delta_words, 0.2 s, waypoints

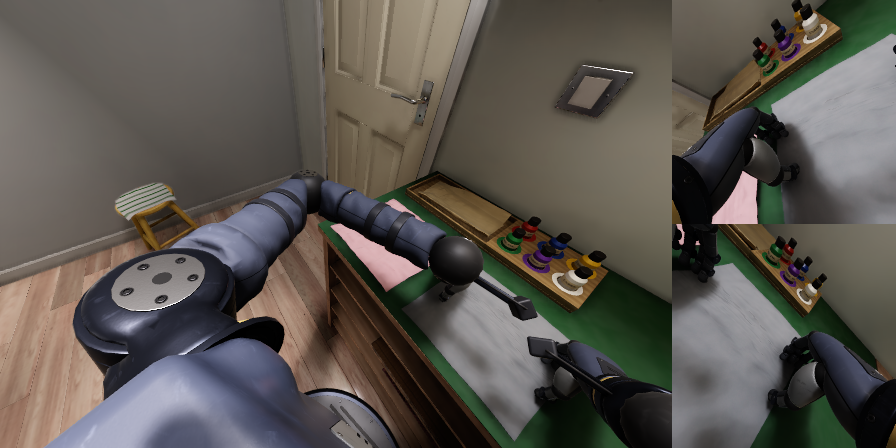R 376 474 85, 0 100 0, 71 0 71, 52, tips 15 13 125, 21 79 126, 4 81 125, -12 78 122, -28 81 110. L 266 474 255, 0 100 0, -74 0 -67, 48, tips 15 -16 124, 21 -76 125, 4 -82 125, -12 -78 121, -28 -80 109. Base. Camera 490, 0 72 70, 100 0 0

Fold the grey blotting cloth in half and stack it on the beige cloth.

R left 3 down 1 near 3 tipaway 0 close 8t500504500i500495500m500495500r500495500l500496500 L left 3 down 1 near 3 tipaway 0 close 7t500497500i500505500m500505500r500504500l500505500 B500500500
